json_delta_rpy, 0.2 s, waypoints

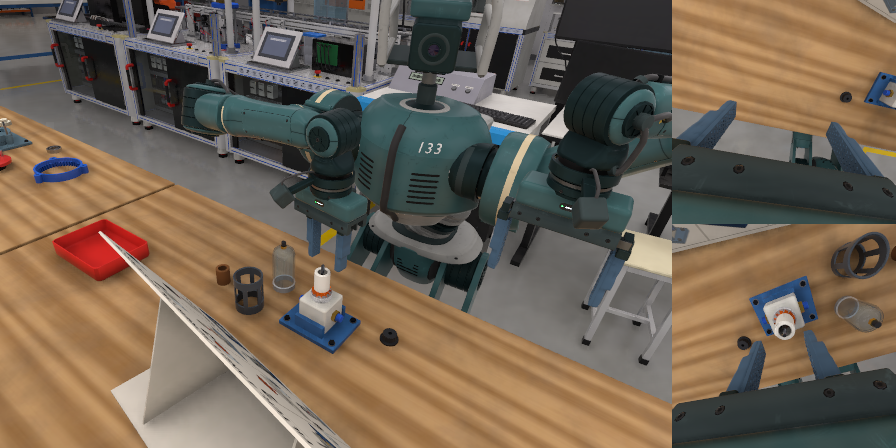R 373 12 150, 0 1 -100, -13 -99 -1, 48. L 347 318 244, 0 0 -100, 0 -100 0, 110. Base. Camera 852 328 560, -72 -46 -52, -56 82 6

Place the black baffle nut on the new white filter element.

{"right": {"position": {"x": -60.5, "y": 45.2, "z": -21.8}, "rotation": {"roll": -0.1, "pitch": 0.0, "yaw": 3.8}}, "left": {"position": {"x": -0.1, "y": 0.0, "z": 0.0}}, "base": {"forward": 0.0, "left": -0.3, "turn_left": 0.0}}
